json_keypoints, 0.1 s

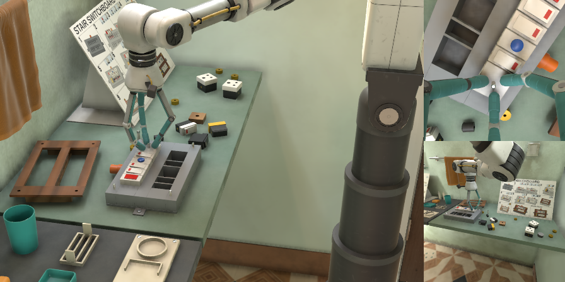R 510 -145 58, 0 0 -100, 100 0 0, 17, tips 0 -15 198, 13 8 198, -12 7 198. Base. Camera 88 1057 779, 19 -85 -49, -98 -21 -1
{"arm": {"points": [509.1, -145.1, 178.4, 491.1, -145.1, 58.3, 528.1, -145.0, 58.5], "thumb": [0.0, -15.0, 198.4], "index": [13.5, 7.6, 198.3], "middle": [-12.5, 7.0, 198.2]}, "base": [0.0, 0.0, 0.000]}

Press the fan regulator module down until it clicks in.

{"arm": {"points": [508.2, -145.8, 167.4, 479.9, -146.1, 47.5, 536.5, -146.0, 47.4], "thumb": [0.0, -23.3, 201.6], "index": [22.0, 13.3, 201.2], "middle": [-21.4, 13.0, 201.3]}, "base": [0.0, -0.1, 0.000]}
